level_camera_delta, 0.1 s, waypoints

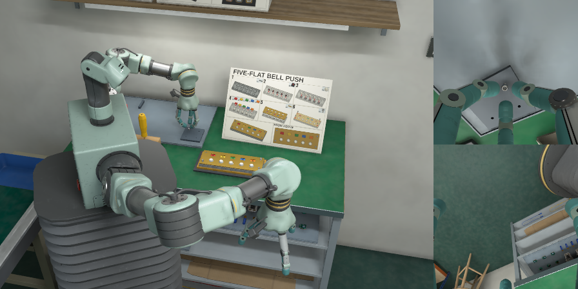R 147 978 872, 0 100 0, -30 0 96, 142, tips 0 -82 147, 71 41 147, -71 41 147. L -116 1207 1762, 0 100 0, 21 0 98, 18, tips 0 17 146, 15 -8 147, -15 -9 147. Base. Camera 1254, 0 60 80, 100 0 0

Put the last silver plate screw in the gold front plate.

R500500500500500500500 L501500500500500500501t500500500i501500500m500500500 B500500499
